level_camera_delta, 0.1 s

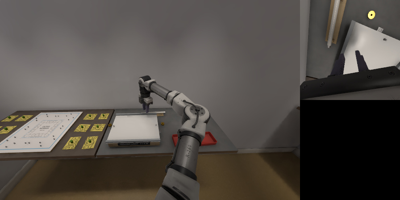R -31 463 587, 0 100 0, 58 0 -81, 31. Base. Camera 590, 0 54 84, 100 0 0

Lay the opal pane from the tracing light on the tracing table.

R457502510500538500500 B500500500
